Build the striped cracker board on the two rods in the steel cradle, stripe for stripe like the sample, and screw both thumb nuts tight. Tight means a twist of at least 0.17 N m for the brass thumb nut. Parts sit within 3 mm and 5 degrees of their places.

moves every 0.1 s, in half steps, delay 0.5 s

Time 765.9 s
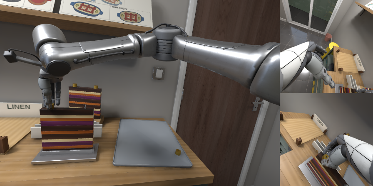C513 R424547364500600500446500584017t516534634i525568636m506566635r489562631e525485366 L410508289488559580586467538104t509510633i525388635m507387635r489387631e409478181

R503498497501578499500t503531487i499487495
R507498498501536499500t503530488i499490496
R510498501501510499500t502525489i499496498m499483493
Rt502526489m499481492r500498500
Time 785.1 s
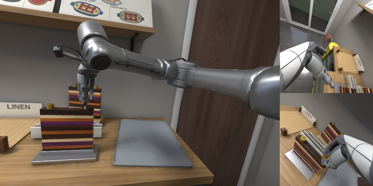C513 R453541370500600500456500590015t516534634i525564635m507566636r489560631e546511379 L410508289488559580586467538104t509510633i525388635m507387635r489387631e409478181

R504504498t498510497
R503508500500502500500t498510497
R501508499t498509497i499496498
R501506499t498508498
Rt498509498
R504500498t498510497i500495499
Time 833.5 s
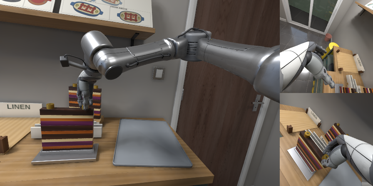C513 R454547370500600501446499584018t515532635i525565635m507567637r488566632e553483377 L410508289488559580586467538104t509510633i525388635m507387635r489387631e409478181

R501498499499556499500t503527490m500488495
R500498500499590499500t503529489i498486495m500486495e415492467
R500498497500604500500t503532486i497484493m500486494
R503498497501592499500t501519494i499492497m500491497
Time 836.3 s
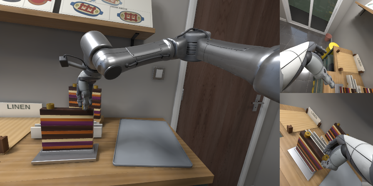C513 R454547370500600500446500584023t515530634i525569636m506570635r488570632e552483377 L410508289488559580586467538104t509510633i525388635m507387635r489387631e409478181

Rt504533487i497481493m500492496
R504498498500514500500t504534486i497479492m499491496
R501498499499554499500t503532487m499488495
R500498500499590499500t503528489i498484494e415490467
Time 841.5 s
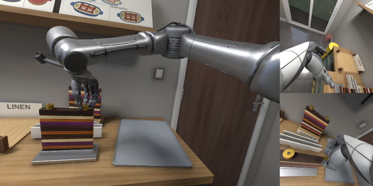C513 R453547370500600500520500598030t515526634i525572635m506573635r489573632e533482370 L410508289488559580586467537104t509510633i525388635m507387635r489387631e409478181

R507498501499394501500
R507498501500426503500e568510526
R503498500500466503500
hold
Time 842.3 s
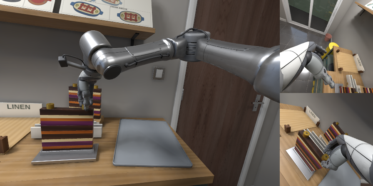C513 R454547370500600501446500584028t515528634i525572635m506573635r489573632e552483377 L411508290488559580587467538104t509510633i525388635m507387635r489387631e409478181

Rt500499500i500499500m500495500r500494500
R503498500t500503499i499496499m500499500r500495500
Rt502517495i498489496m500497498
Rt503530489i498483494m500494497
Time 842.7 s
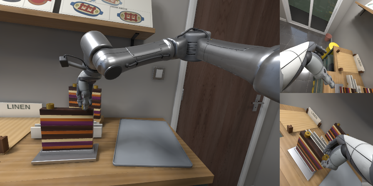C513 R454547370500600500445500584024t515530634i525570635m506571635r489570632e552483377 L410508289488559580586467538104t509510633i525388635m507387635r489387631e409478181

R504498498500504500500t504535486i498479492m500491496
R503498500500534500500t504533486
R501498499499574499500t503532487i497477491m499490496r500499500
R500498497499598499500t503531487m499488495e407494463
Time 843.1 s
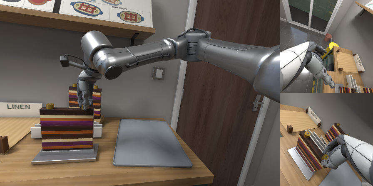C513 R454547370500600500446500584018t516532634i525568636m506566635r489562632e553483377 L410508289488559580586467538104t509510633i525388635m507387635r489387631e409478181

R498498496501604499500t502525490i497483494m499489496
R501498496501574499500t501511497i499496499m500495499
R504498498501532499500t500500499i501505501m500499500r500501500
Rt500499500i501505501m500499499r500502500
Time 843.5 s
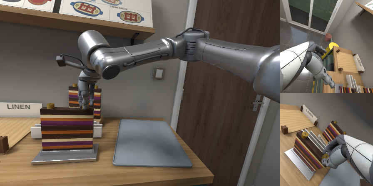C513 R454547370500600500460500592015t516536634i526567636m507568636r489561632e550483377 L411508289488559580586467538104t509510633i525388635m507387635r489387631e409478181

R506498500i501505501m500499499
Rt500500499m500500499r500502500
Rt500499499i500504500m500501499r500503500
Rt499495500i500506500m500504499r500507500
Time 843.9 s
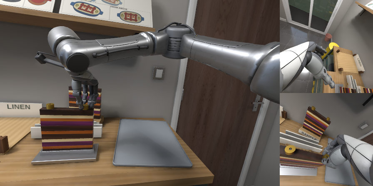C513 R453547370500600500519500598015t516535634i525563635m507570637r489560632e534482370 L410508289488559580586466538104t509510633i525388635m507387635r489387631e409478181

Ri499505499m499504499r500509500
Rr500508500
R503498500500498500500i499500500m499500500
R503500500500466500500m500498500
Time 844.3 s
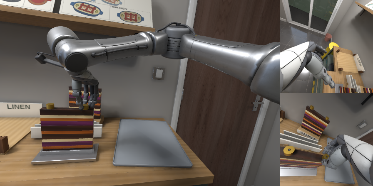C513 R453547370500600500519500598019t516534633i526568636m507571636r489563632e534482370 L410508289488559580586467538104t509510633i525388635m507387635r489387631e409478181

R504500501499426501500e558498528
R506498503499400501500
R509496502499396501500
R507498501500426503500
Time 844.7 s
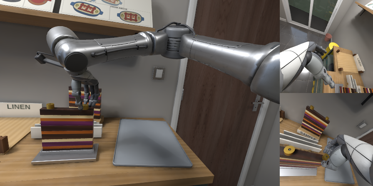C513 R453547370500600500518500598029t515529634i525573635m506575635r489573632e533482369 L410508289488559580586467538104t509510633i525388635m507387635r489387631e409478181

R503498500500468503500
R500498497499492501500
Ri500498499r500498500
Rt501503500i500494499m500496500r500495500
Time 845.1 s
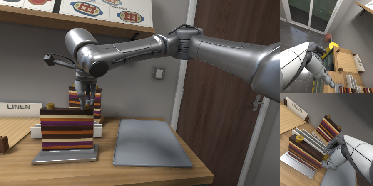C513 R454547370501600500458500591028t515529634i525573636m507573635r489573632e548483376 L410508289488559580587467537104t509510633i525388635m507387635r489387631e409478181

Rt501507501i500493500m500493501r500494500
Rt502510500i500491500m500490500r500494500
Rt501506500i500496500m500495500r500494500
Rm500497499r500494500
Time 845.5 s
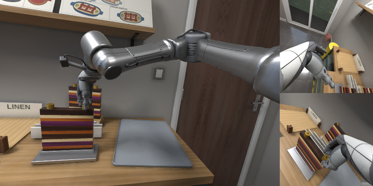C513 R453547370500600500445500584028t515529634i525572636m507573635r489573632e552484378 L410508289488559580586467538104t509510633i525388635m507387635r489387631e409478181

Rt502517495i498494498m499494497
Rt503528489i498487495m499491496
R503500500500504500500t503531487i498486494m499489495
R503500500500534500500t503530488i498485494m500487495r500499500e465494488
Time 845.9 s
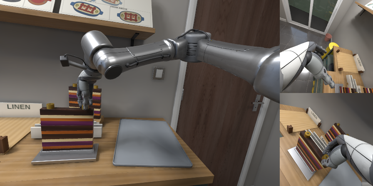C513 R454547370500600500446500584017t516533635i525564635m507568636r489566632e553484378 L410508289488559580586467538104t509510633i525388635m507387635r489387631e409478181

R501498499500576500500t503529488r500498500
R500498497500600500500t502528489e406492461
R500498497501604499500t502526490i497487495m500485494
R504498498501574499500t502524491i498492497
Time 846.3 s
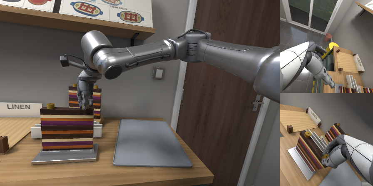C513 R454547370500600500446500584013t516536634i525563635m506568636r489561632e552484378 L410508289488559580586467538104t509510633i525388635m507387635r489387631e409478181

R507498498501532499500t501523491i498495498
Rt501519493i500501501m499486495r500498499
Rt500517494i500503502r500497499
Rt500516494m498485494
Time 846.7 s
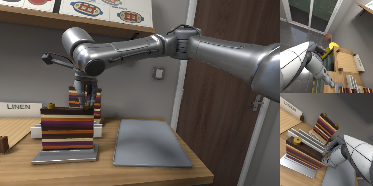C513 R453547370499600500496500600010t517538634i525558634m507569637r489559632e542482373 L410508289488559580586467538104t509510633i525388635m507387635r489387631e409478181

R501498499500500500500t499515494m499486494
Rt499515494m499485494r500499500
Rt499515495m499484494
Rt499516495i501500500
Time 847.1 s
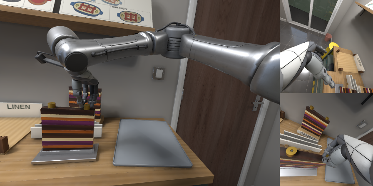C513 R453547370500600500519500598005t517541633i523554632m508570637r489559632e534482370 L410508289488559580586467538104t509510633i525388635m507387635r489387631e409478181

Rt499516494m499483493
Rt499508497m500492497
Rt500500499i499500500m501500500
Ri499501500m500501500r500501500
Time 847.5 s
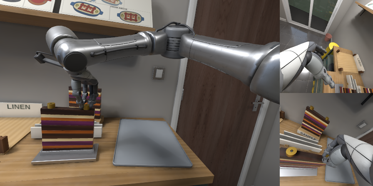C513 R453547370500600501519500598005t517540633i523555633m507570637r489558631e533482369 L410508289488559580586466538104t509510633i525388635m507387635r489387631e409478181

Rt500500499m500501500r500502500
Ri500502500m500501500
Rt500499500i500502500r500502500
Rt499496500i500507500m500505499r500506500
Rt498490501i501516502m499507498r500509500
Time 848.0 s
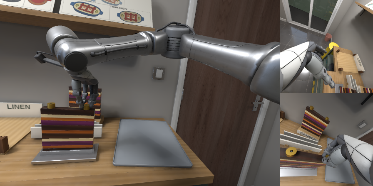C513 R453547370500600500519500598008t517538634i524555633m507570637r489557631e533482369 L410508289488559580586467538104t509510633i525388635m507387635r489387631e409478181

Rt498490501i501519502m499505498r500514500
Rt499494501i501519502m500501499r500510500
Rt500499500i501507501m500497500
R503500500i500498500m500496500r500501500
R503500500500478500500i500495500m500496500
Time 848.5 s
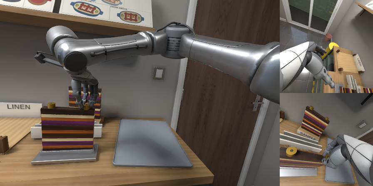C513 R453547370500600500520500598018t516534633i524561633m507576636r489564631e533482369 L410508289488559580586467538104t509510633i525388635m507387635r489387631e409478181

R503500500500436500500i500496500
R506500500500406500500
R507498501499394501500e591508539
R507498501499414501500
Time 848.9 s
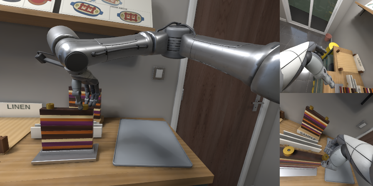C513 R453547370500600500519500598031t515529634i525577635m506575635r489574631e534482370 L410508289488559580586467537104t509510633i525388635m507387635r489387631e409478181

R504496501500456503500
R501498499
R500498497499498501500
Rt500502500i500497500m500497500r500497500
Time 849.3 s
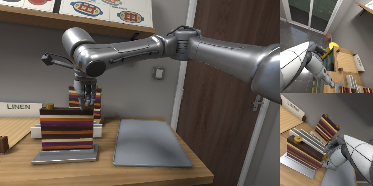C513 R453547370501600500463500593028t515529634i525573635m507573635r489573631e547483376 L410508289488559580586467537104t509510633i525388635m507387635r489387631e409478181

Rt501505500i500493500m500493500r500493500
R504498501t501508501i500491500m500490500r500490500
Rt501509501i500495500m500495500r500495500
Rt500498500i500495500m500500499r500495500
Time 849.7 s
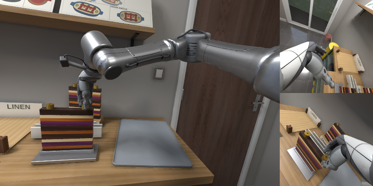C513 R454547370500600501446499584028t515529634i525573635m507573635r489573631e552484378 L410508289488559580586467538104t509510633i525388635m507387635r489387631e409478181

Rt501511496i499495498m500495498r500496500
Rt502523491i498489495m499491496
Rt502523492i498491496
R503498500500524500500t502523492i499490497m500491497
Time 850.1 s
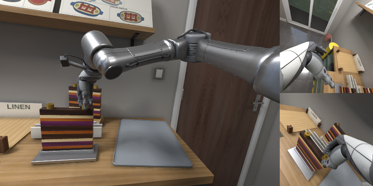C513 R454547370500600500446500584018t516533635i525565635m507567636r489565631e553484378 L410508289488559580586467538104t509510633i525388635m507387635r489387631e409478181

R501498499500564500500t502524491i498489496m500490496
R500498497500594500500t502526490i498486495m500489496e409492464
R500500497501606499500t503529488i497485494m499487495
R503498497501586499500t501514496i499494498m500493498e420486458
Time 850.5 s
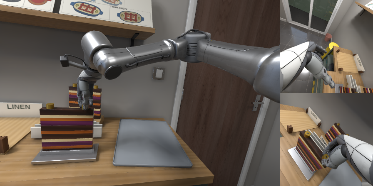C513 R454547370500600500446500584014t516535634i525563635m506567636r489561631e553484378 L410508289488559580586467538104t509510633i525388635m507387635r489387631e409478181

R504498498501544499500t500498501i501504502m500499500
Ri501506502m500499500r500501500
Rt500498500i501506501m500499499
Rt500499499i500504500m500500499r500502500
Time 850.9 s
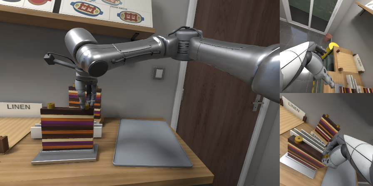C513 R453547370499600500490500600011t516537633i525560634m506568636r489561631e543483374 L410508289488559580586467538104t509510633i525388635m507387635r489387631e409478181

Rt500499499m500501499r500502500
Rt499495499i500505500m500504499r500506500
Rt499495500i500507500m500504499r500509500
Rm500502499r500509500
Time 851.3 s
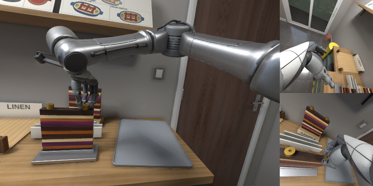C513 R453547370500600500519500598016t516534634i526563635m506570637r489561631e534481369 L410508289488559580586467538104t509510633i525388635m507387635r489387631e409478181

Rt500499501r500506500
R504498501500482500500m500499500
R503498500500450500500
R506498500500426500500i499500500e558502528
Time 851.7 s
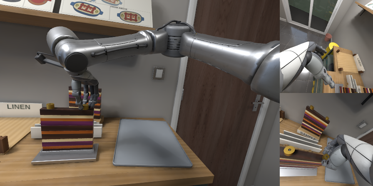C513 R453547370500600500519500598023t515531633i525568635m507572636r489565631e533481369 L410508289488559580586467538104t509510633i525388635m507387635r489387631e409478181

R507498501499416501500
R507498501499434501500
R504498501499466501500
hold
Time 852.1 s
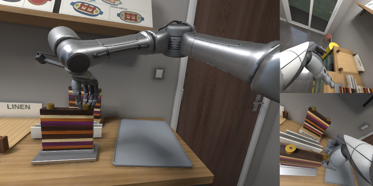C513 R453547370500600500510499600028t515529634i525572635m507573635r489573631e534481370 L410508289488559580586466537104t509510633i525388635m507387635r489387631e409478181

R501500499
Rt501504500i500498500m500497500r500497500
Rt501507500i500494500m500493500r500493500
Rt502510500i500491500m500490500r500490500
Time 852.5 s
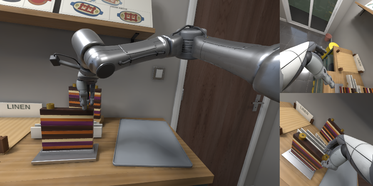C513 R454547370501600501460500592028t515529634i524572635m507573635r489573631e548482376 L411508289488559580587467537104t509510633i525388635m507387635r489387631e409478181

Rt500501500i500493500m500495500r500495500
Rt500499499m500501499r500495500
Rt501508497m500496498r500496500
Rt503522493i499493497m500493497
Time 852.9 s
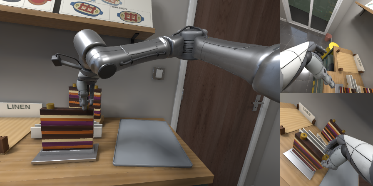C513 R454547370500600500460500592025t515531634i524571635m507571635r489572631e548482376 L410508289488559580586467538104t509510633i525388635m507387635r489387631e409478181

Rt503528491i499489496m499490497
R503498500500512500500t503526492
R501498499500536500500t503525491i498488496m499489496e462494485
R501498499500556500500t503527489i497486494m500487495
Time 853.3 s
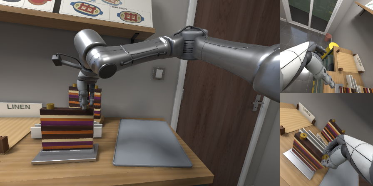C513 R454547370500600500460500592018t516532634i525564635m507568635r489562631e548482376 L410508289488559580586467538104t509510633i525388635m507387635r489387631e409478181

R501498499500564500500t502523491i497488495m500488495
R503498500501550499500t501520493i498491496
R504498501501526499500t501519493i499493497
Rt501521492i499493497m500487495
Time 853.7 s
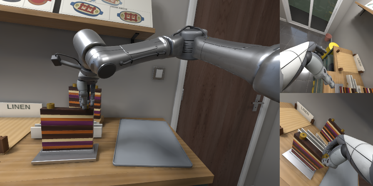C513 R454547370500600500470500595014t516537634i526564635m506569636r489560631e546481375 L410508289488559580586467538104t509510633i525388635m507387635r489387631e409478181

Rt502524491i499492497m500486495
R506498500t502527489i498490496m500485494
Rt501523491i498492497m500488495
Rt500508497i499497499m500495498
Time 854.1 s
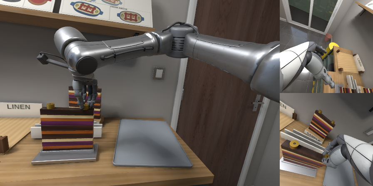C513 R453547370500600500503500600011t516538634i524561634m506569636r489560631e537481371 L410508289488559580586466538104t509510633i525388635m507387635r489387631e409478181

Rt500499500i500501500m499500500
Rt500499500r500501500
Rt500499500i500501500m500501500r500502500
Ri500501500
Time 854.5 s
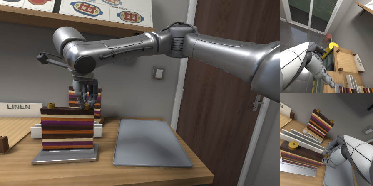C513 R453547370500600500504500600010t517538634i525560634m507569636r489560631e537481371 L410508289488559580586467538104t509510633i525388635m507387635r489387631e409478181

Rt500498500i500503500m500503500r500503500
Rt499493500i500508500m500506499r500508500
Rt498490500i500512501r500510500
Rt499493500i500512501m500502499r500510500
Rt500497500i500505501m500499500
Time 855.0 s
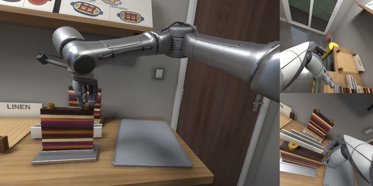C513 R453547370500600500504500600015t516535634i525562634m506571636r489562631e537481371 L410508289488559580586467538104t509510633i525388635m507387635r489387631e409478181

Rm500498500
Rt500501500i500498500
Ri500499500
hold
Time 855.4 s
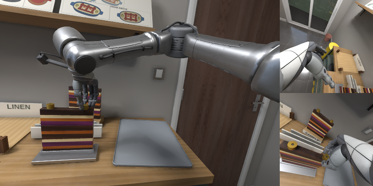C513 R454547370500600500504500600032t515527634i525574635m506576635r489572631e537481371 L410508289488559580586467537104t509510633i525388635m507387635r489387631e409478181

hold
R506498500
R507498501500492500500
R507498501500456500500e539498516
R507498501499422501500
R507498501500438503500
R507496501500474503500
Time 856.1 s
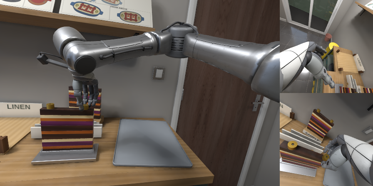C513 R454547370500600500504500600031t515527634i525574635m506574635r489575631e537481371 L410508289488559580586467538104t509510633i525388635m507387635r489387631e409478181

R501498499
Ri500499500m500498500r500498500
R501500499500500500500t501504500i500496500m500495500r500495500
R503498500t501507500i500492500m500492500r500492500
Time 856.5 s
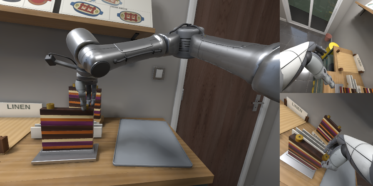C513 R454547370500600500467500594031t515527634i525574635m506574635r489575631e547481375 L410508289488559580586467537104t509510633i525388635m507387635r489387631e409478181

Rt502510501i500490500m500490500r500490500
Rt501509501i500495500m500495500r500495500
Rt500498500m500500499r500495500
Rt501511496i499494498m500496498r500496500
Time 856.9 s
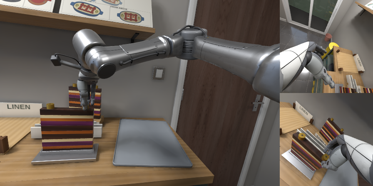C513 R454547370500600500465500594028t515528634i525573635m506572635r489573631e548482375 L410508289488559580586466538104t509510633i525388635m507387635r489387631e409479181

R503500500t502522491i498488495m500492496r500497500
R503498500500506500500t503531487i497484494m500489496
R503498500500538500500t503531487i497483494
R501498499500568500500t503528489i498484494m500489496r500499500e438494474
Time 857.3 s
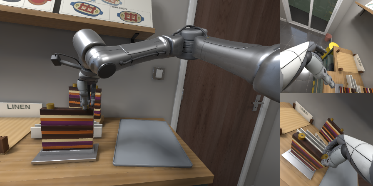C513 R454547370500600500465500594017t516534636i525566636m506567636r489564631e548481375 L410508289488559580586467538104t509510633i525388635m507387635r489387631e409478181

R501498499500554500500t503530487i498482493m500487495
R503498497501524499500t503530487
Rt503530487i497485494
Rt503529488
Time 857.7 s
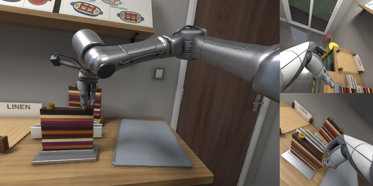C513 R454547370500600500474500597014t516536634i525566635m506567636r489561631e545482374 L410508289488559580586467538104t509510633i525388635m507387635r489387631e409479181

Rt502522492i497489496m499490496
R503498500t501508498i499496499m499497499
Rt500499500i501500500m500501500
Rr500501500
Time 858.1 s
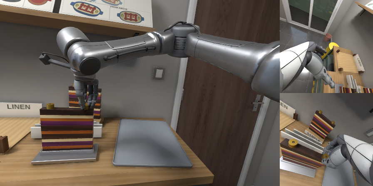C513 R454547370500600501498499600014t516535634i526564635m508567636r489560631e539480372 L410508289488559580586467537104t509510633i525388635m507387635r489387631e409478181

Ri500501500m501501500r500502500
Rt500500499m500501500
Rt500498500i499503500m500503500r500504500
Rt499494500i499507500m500507500r500509500
Rt499493500i499509499m499507499r500509500
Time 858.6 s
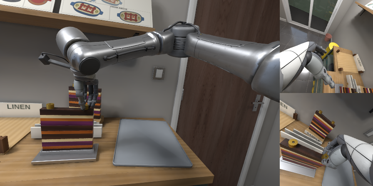C513 R454547370500600501498499600018t516533634i527565635m508569636r489561631e539480372 L410508289488559580586467538104t509510633i525388635m507387635r489387631e409478181

Rt499496500i499506500m499503499r500510500
Ri499502500
Rr500503500
Rm500499500
hold
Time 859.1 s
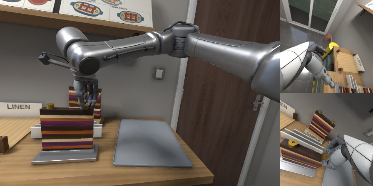C513 R454547370500600500498500600026t515530634i526571635m508574636r489567631e539480372 L410508289488559580586467538104t509510633i525388635m507387635r489387631e409478181

hold
R504498501499472501500
R504498501499444501500
R507498501500430500500
R507498501501434501500e558506522
R506498500499458501500
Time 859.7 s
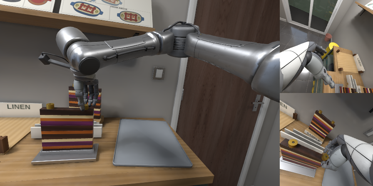C513 R454547370500600500498500600031t515527634i525574635m507574635r489575631e539480372 L410508289488559580586467538104t509510633i525388635m507387635r489387631e409478181

R503498500499482501500
hold
R501500499t500501500i500499500m500498500r500498500
Rt501505500i500496500m500495500r500495500
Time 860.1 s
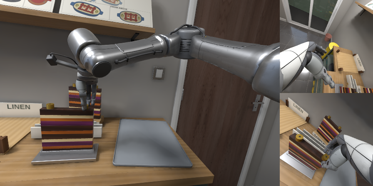C513 R454547370501600501462500592031t515527634i525574635m507574635r489575631e550482376 L410508289488559580586467537104t509510633i525388635m507387635r489387631e409478181

Rt501508500i500492500m500492500r500492500
Rt502510500i500490500m500490500r500490500
Rt501509500i500495500m500495500r500495500
Rt500501500i500499500m500500499r500495500
